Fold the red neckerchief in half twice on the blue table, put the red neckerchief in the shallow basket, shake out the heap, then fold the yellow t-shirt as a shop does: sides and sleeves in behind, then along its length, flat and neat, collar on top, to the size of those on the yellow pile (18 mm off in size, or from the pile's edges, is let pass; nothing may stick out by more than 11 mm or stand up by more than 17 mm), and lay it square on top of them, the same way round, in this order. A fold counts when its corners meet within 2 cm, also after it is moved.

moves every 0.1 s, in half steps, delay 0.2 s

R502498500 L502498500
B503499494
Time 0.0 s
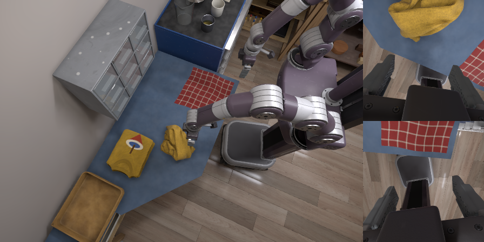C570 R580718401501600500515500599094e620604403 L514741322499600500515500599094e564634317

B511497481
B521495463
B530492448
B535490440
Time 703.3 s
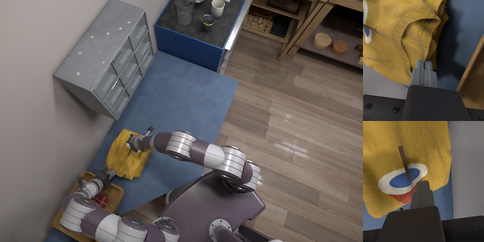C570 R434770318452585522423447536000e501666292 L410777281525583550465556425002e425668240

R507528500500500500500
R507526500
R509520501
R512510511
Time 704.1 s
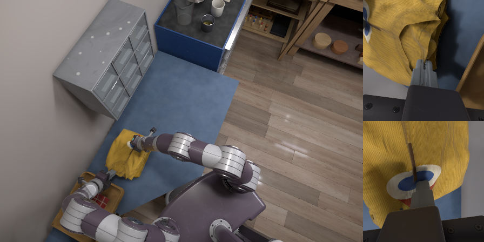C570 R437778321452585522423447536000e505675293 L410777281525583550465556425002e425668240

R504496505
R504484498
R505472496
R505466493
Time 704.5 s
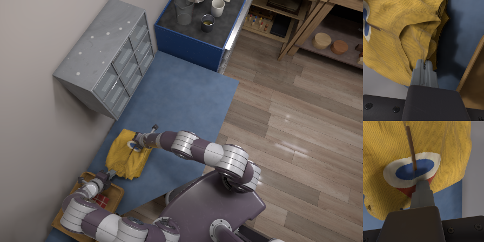C570 R439777323452585522423447536000e507674294 L410777281525583550465556425002e425668240

R504466491
R508476486
R508486481
R509490477
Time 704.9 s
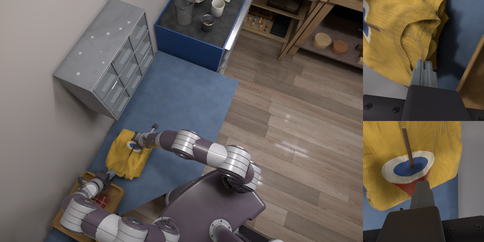C570 R439772322452585522423447536000e507667293 L410777281525583550465556425002e425668240

R508494474
R510496475
R511498481
R508504489
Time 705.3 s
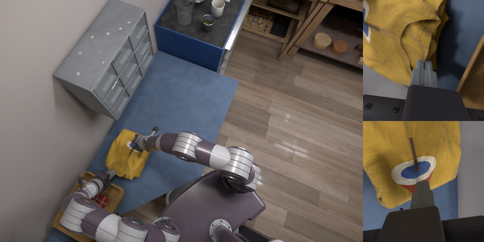C570 R440770317452585522423447536000e508665290 L410777281525583550465556425002e425668240

R508514496
R508524499
R507530500
R507528500
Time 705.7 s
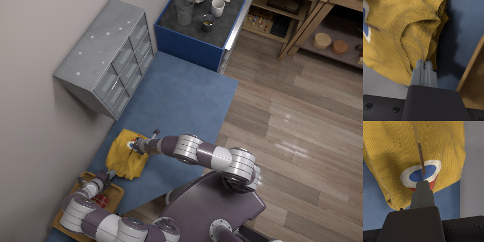C570 R442773315452585522423447536000e509668289 L410777281525583550465556425002e425668240

R509522501
R510512510
R515506520
R517502524
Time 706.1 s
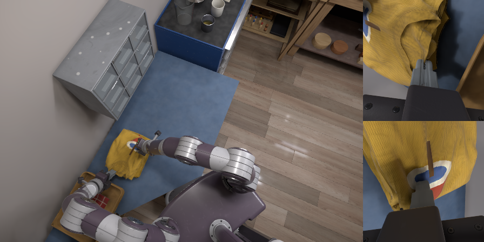C570 R443778315452585522423447536000e510674289 L410777281525583550465556425002e425668240

R517500521
R511500512
R505496503
R504486498
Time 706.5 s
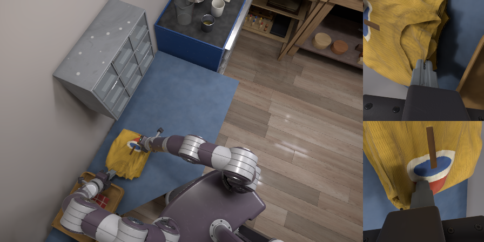C570 R446779320452585522423447536000e514676291 L410777281525583550465556425002e425668240

R503476495
R505470493
R503468492
R505474489
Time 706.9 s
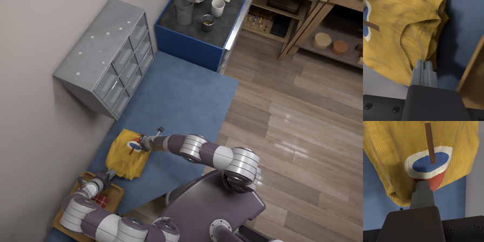C570 R446776319452585522423447536000e514671290 L410777281525583550465556425002e425668240

R505482486
R504488481
R505490479
R504492483
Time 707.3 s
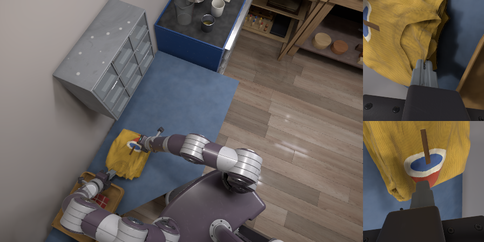C570 R447771316452585522423447536000e514666288 L410777281525583550465556425002e425668240

R504496488
R506506492
R508514496
R507522497
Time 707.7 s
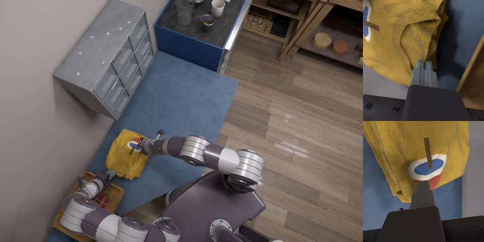C570 R447770313452585522423447536000e514666287 L410777281525583550465556425002e425668240

R506528499
R506528502
R508522503
R510514510
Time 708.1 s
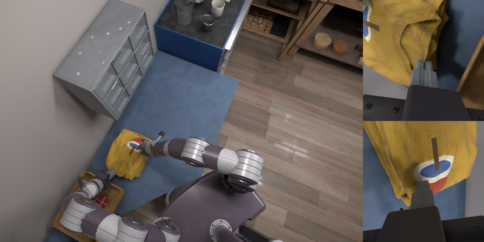C570 R448776313452585522423447536000e515672287 L410777281525583550465556425002e425668240

R513508519
R516502523
R517502521
R512500514
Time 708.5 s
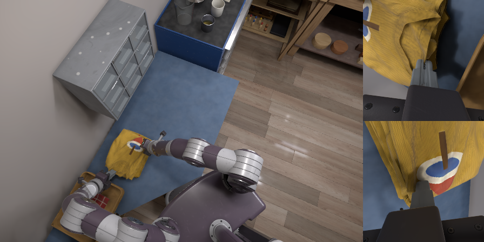C570 R450779316452585522423447536000e518675288 L410777281525583550465556425002e425668240

R507496505
R502488497
R502480494
R505470493
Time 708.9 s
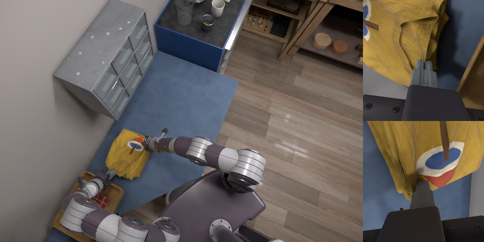C570 R451779319452585522423447536000e519675288 L410777281525583550465556425002e425668240

R506462495
R512460501
R519462508
R526464516
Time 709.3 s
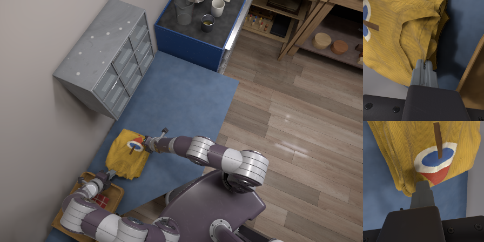C570 R452771318452585522423447536000e520668288 L410777281525583550465556425002e425668240

R529468521
R528472522
R526480518
R515488510
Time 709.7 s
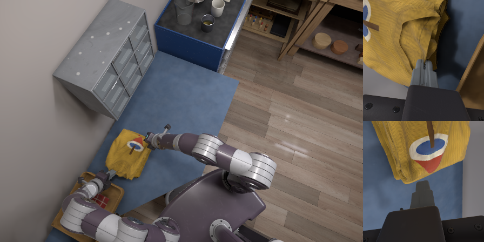C570 R457765321452585522423447536000e526663288 L410777281525583550465556425002e425668240

hold
hold
hold
R503498500
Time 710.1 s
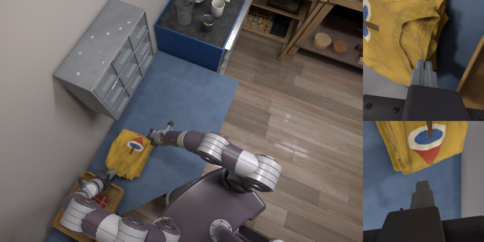C570 R459763323452585522423447536000e528662288 L410777281525583550465556425002e425668240

L503498500
L504500501
L503502502
L503504502
L503502500500500500510
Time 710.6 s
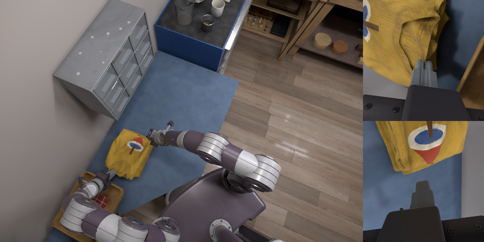C570 R459763323452585522423447536000e528662288 L411778281525583550465556425002e425669240

L502498497500500500506
L499496494500500500505
L497496493
L499496492500500500510
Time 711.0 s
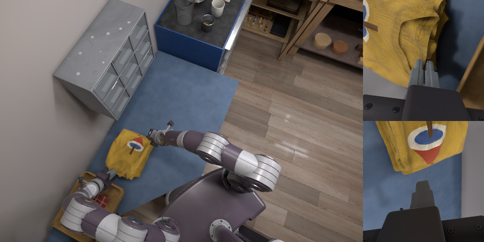C570 R459763323452585522423447536000e528662288 L410778281526583550465556425014e425669240

L500494493
L500492493
L500492493
L500492493497500500500
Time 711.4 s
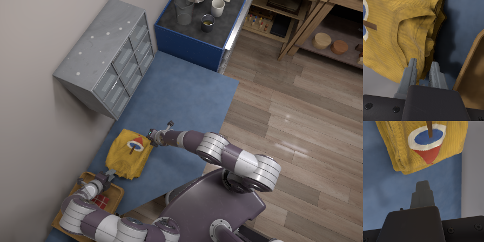C570 R459763323452585522423447536000e528662288 L410777279526583550465556425024e425668238

L499492494496500502500
L499490494496500502503
L499488494496500502500
L497484490496500502507
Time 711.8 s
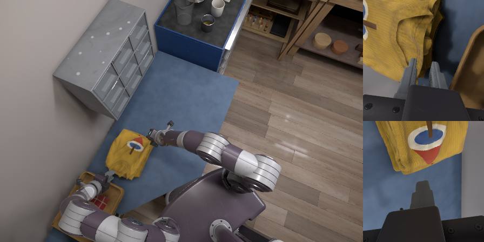C570 R459763323452585522423447536000e528662288 L409776278525584548464554424024e425666238

L496478485496500502500
L495472479496500502511
L492466477496500502500
L491462474496500502511
